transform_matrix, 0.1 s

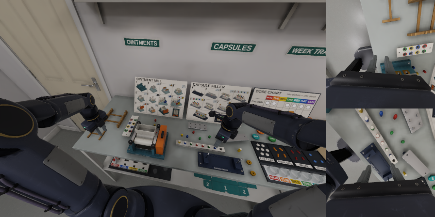R 412 -218 173, 0 0 -100, 87 -50 0, 56. L 352 419 175, 0 0 -100, 97 -26 0, 22. Base. Camera 53 16 707, 71 13 -69, 18 -98 0
right matrix: 0.500 0.866 0.003 0.412 0.866 -0.500 0.002 -0.218 0.003 0.002 -1.000 0.173; gripper: 0.056
left matrix: 0.256 0.967 -0.003 0.352 0.967 -0.256 0.002 0.419 0.001 -0.003 -1.000 0.175; gripper: 0.022
base: 0.000 0.000 0.000

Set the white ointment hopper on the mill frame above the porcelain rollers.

done
